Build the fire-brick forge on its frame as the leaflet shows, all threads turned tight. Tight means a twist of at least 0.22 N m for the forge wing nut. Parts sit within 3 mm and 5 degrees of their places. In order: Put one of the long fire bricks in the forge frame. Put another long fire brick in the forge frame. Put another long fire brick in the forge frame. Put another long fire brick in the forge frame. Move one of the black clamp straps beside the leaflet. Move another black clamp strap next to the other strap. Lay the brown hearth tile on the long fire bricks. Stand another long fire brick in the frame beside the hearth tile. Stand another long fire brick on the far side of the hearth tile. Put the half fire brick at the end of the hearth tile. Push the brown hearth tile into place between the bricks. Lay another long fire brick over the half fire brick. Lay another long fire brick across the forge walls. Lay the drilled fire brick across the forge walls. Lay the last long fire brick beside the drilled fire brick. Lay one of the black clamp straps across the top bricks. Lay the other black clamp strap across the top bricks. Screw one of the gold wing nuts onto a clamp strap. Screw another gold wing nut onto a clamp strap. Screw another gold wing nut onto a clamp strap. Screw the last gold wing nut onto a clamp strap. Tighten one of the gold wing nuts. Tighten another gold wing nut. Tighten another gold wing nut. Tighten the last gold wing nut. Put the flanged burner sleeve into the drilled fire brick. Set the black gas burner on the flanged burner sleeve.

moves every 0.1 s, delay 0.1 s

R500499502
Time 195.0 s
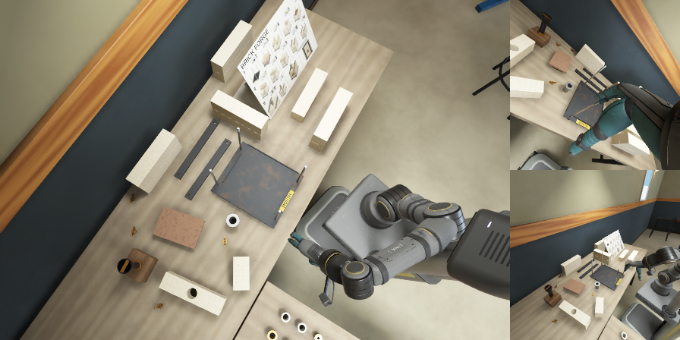C574 R539727257500600500429500570081t513490603i518589604m503590605e627703275

R500497502
R500492502e500492500
R500484501e500484500
R500475501e500476500
R500467501e498473499
R500467502e499472499
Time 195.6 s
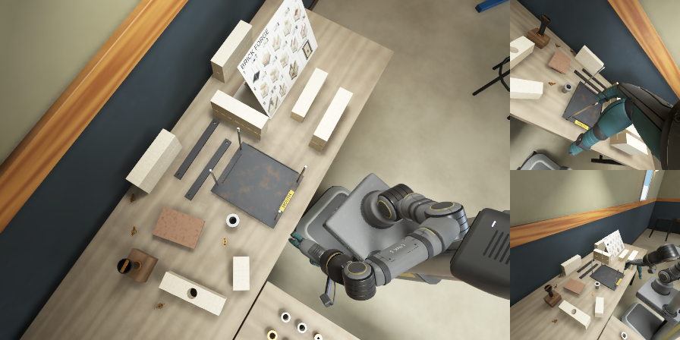C574 R539723257500600500429500570081t513490603i518589604m503590605e627700275

R500467502e499472500
R500470502e500472500
R500471502e500472500
R500472502e500472500
R500473501e500472500
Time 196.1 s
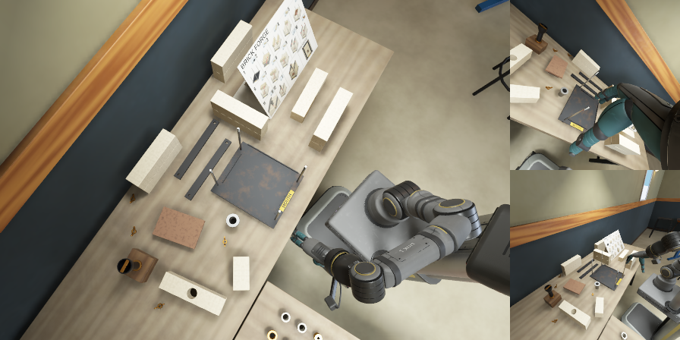C574 R539711257500600500429500570081t513490603i518589604m503590605e626689275

R500472501e500472500
R500473501e501472500
R500477502e502471501
R500485502e502478501
hold
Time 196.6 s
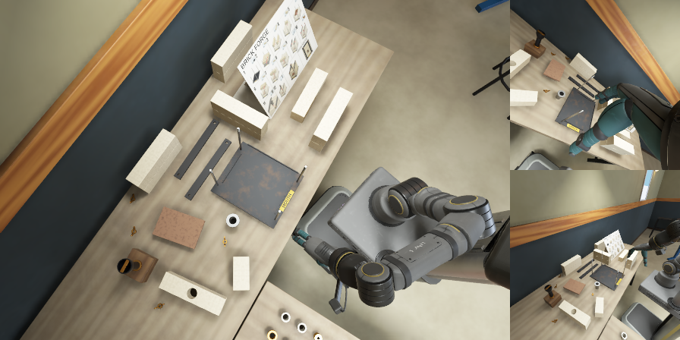C574 R539700257500600500429500570081t513490603i518589604m503590605e626677275

R500497502
hold
hold
Ri500501500
Rt500496499i500505498m500502499
Rt499489494i500512493m500509495
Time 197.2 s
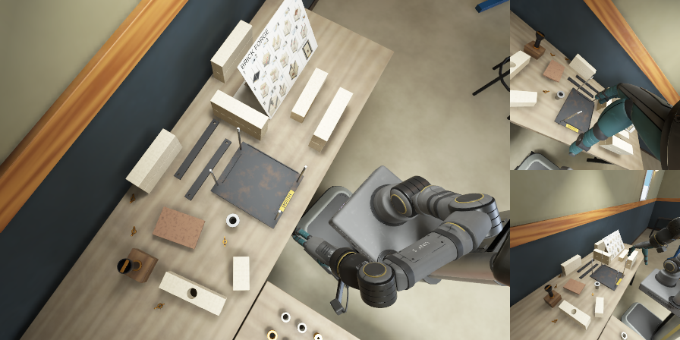C574 R539698257500600500429500570081t513490603i518589604m503590605e627674275

Rt500483490i500516490m500512492
Rt500484488i500515489m500518487
Rt500489491i500512490m500513491
Ri500506493m500509493
Ri500504496
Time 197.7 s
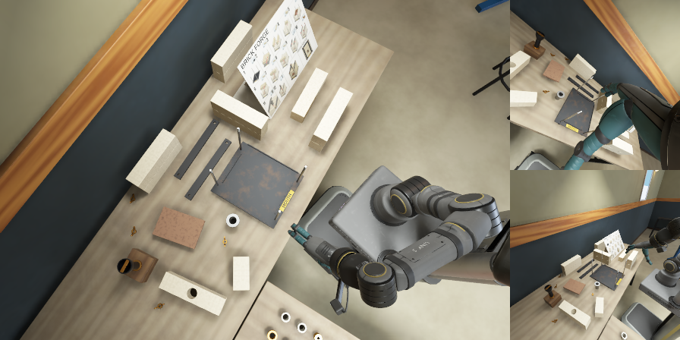C574 R539698257500600500429500570081t512471591i518606594m503608593e627674275

Rt501499499m500501499
Ri500501499
Re498498506
hold
hold
hold
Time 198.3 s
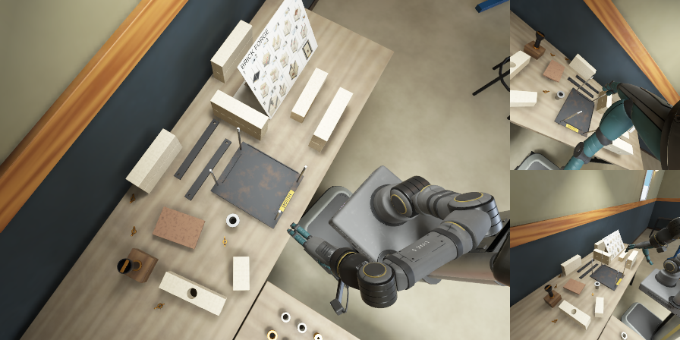C574 R539698257500600500429500570081t513469589i518610590m503611591e626674276

hold
B501501501
B506507505
B514516512
B522527520
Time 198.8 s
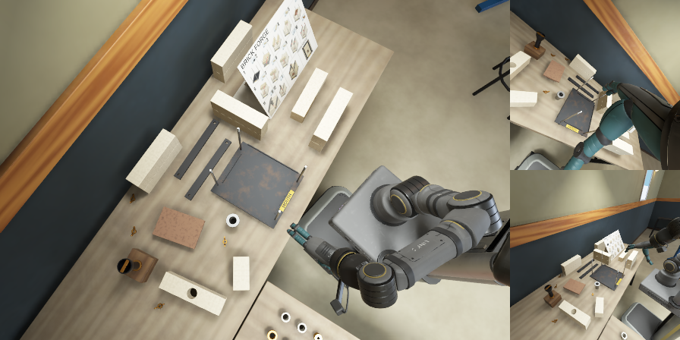C574 R539698257500600500429500570081t513469589i518610590m503611591e625674277

B530537527
B536545532
B539549535
B540551537
B540551537
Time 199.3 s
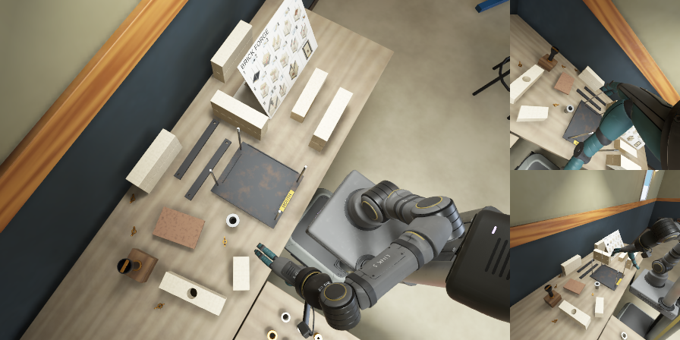C574 R517698244500600500422500563081t513469589i518610590m503611591e602674272

B538548535
B534542531
B528534525
B521525518
B512514511
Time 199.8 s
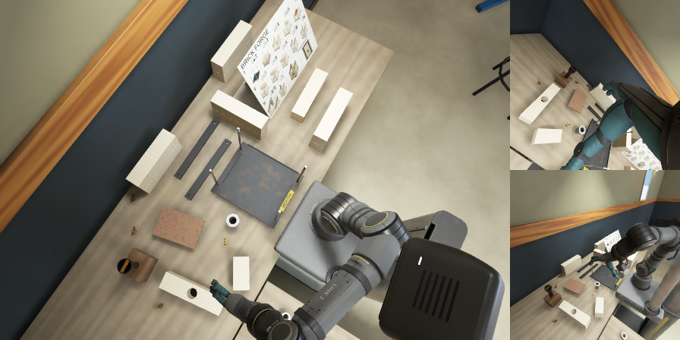C574 R495698227500600500416500554081t513469589i518610590m503611591e574674264

hold
hold
hold
hold
hold
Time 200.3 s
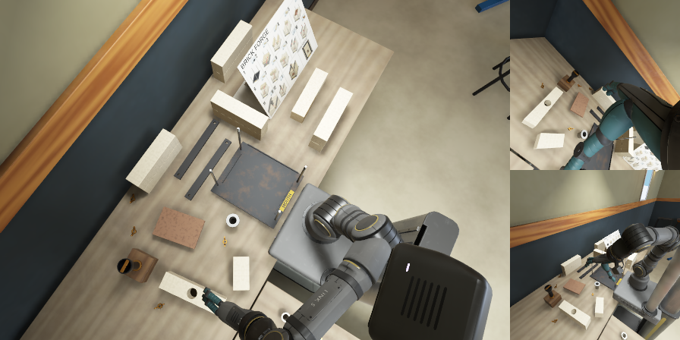C574 R491698223500600500414500551081t513469589i518610590m503611591e570674263

hold
hold
R492506514t500505504i500495504m500495504
R483513526t500510508i500489508m500489508
R474521541499500500500t500511508i500488509m500488509
R468525549t500508506i500488508m500488508
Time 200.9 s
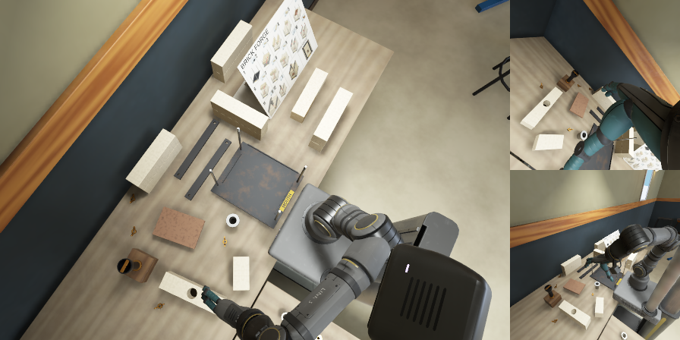C574 R489700226500600500414500551081t513473593i518605593m503606595e570673264

R465528554t500505503i500489507m500488507
R464529556499500501500t500504502i500494504m500495503
R463530556t499505503i500495503m500495503
R464530557t499506504
R464529556499501501500t500503501i500497501m500499500
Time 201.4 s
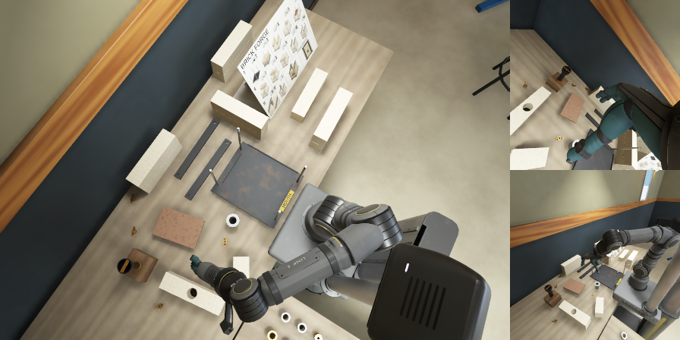C574 R475710246500600499414500551081t513483600i518592603m503592604e570672269

R464529556t500509502i500491503m500495501
R463529556t500503501i500499500m500499500
R463530556499500501500
R463530556m500502500
R464529557
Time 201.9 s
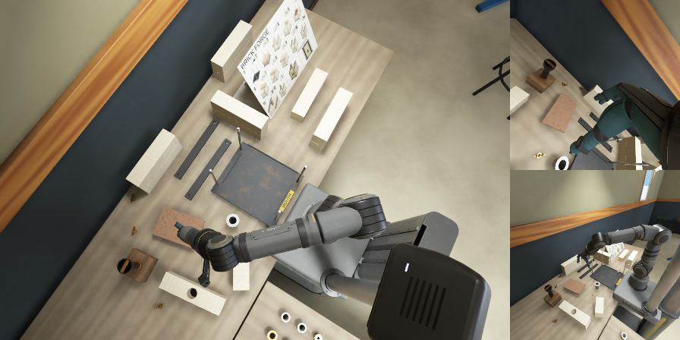C574 R461722268499600498415500552081t512490603i518586605m503588605e562670276

R464529556499500501500i500504499
R464529556
R464530555
R464530556499500501500
R464530556
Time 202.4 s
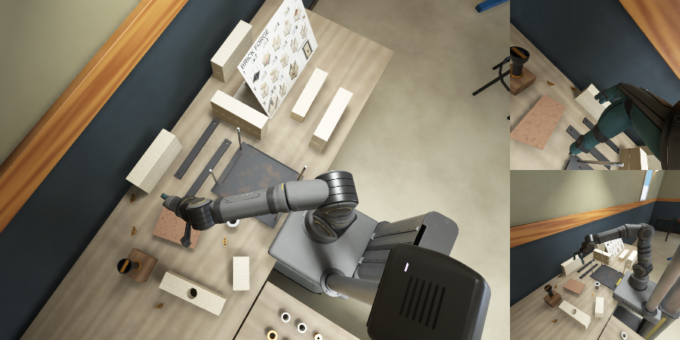C574 R447734290499600497415501552081t512490603i518588605m503590605e548672290

R464530556
R464530555e465526536
R464530555499501501500
R464530555
R463531555
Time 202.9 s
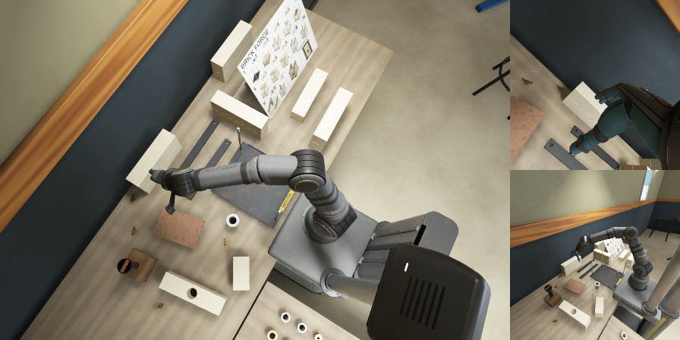C574 R434745309498600496414501552081t512490603i518588604m503590605e534681304

R463531554
R463531553500500502500
R464532551
R465533547499500502500
R472534535
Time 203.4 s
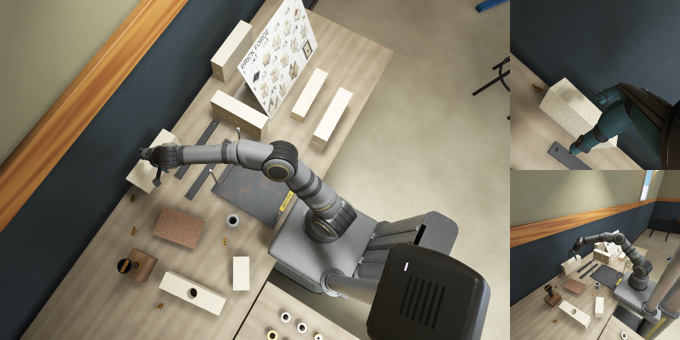C574 R419757331498600494415501552081t512490603i518588604m503590605e520698315

R479533521
R488523509
R494512503
hold
hold
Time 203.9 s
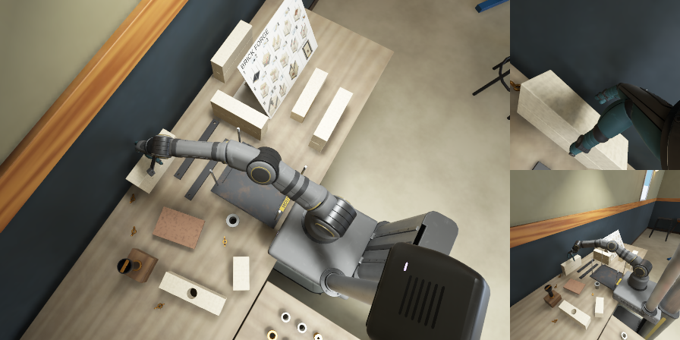C574 R410770342496600494415500552081t512490603i518588604m503590605e511714316

hold
hold
hold
hold
R501498501
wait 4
